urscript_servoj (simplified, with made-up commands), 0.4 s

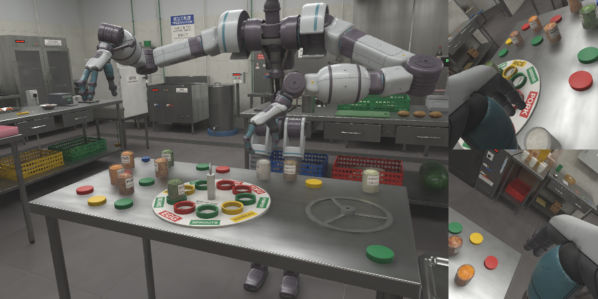R joints 28 76 -4 112 66 -71 23, 617 -520 329, 0 0 -100, 100 0 0, 119, tips 21 -14 152, 30 130 154, 6 130 155. L joints 64 56 -78 134 39 -57 36, 466 74 123, 1 0 -100, -69 72 -1, 79, tips 21 -8 153, 30 -108 155, 5 -108 154. Torso joints 539. Base. Camera 1666 423 445, -89 -37 -25, -38 92 -3
right: servoj([0.4829, 1.3179, -0.0679, 1.9484, 1.1573, -1.2321, 0.4072])
right: rq_move(0)
right: set_thumb([0.021, -0.014, 0.152])
right: set_index([0.030, 0.130, 0.154])
right: set_middle([0.006, 0.130, 0.155])
left: servoj([1.1146, 0.9853, -1.3661, 2.3357, 0.6760, -0.9979, 0.6215])
left: rq_move(85)
left: set_thumb([0.021, -0.008, 0.153])
left: set_index([0.030, -0.108, 0.155])
left: set_middle([0.005, -0.108, 0.154])
set_torso([0.539])
set_base([0.000, 0.000, 0.0000])

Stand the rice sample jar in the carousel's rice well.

right: servoj([0.4825, 1.3190, -0.0676, 1.9504, 1.1566, -1.2332, 0.4087])
left: servoj([1.0971, 0.9929, -1.3677, 2.3416, 0.6536, -0.9942, 0.6333])
left: rq_move(84)
left: set_middle([0.006, -0.108, 0.154])
set_base([0.000, 0.000, 0.0002])
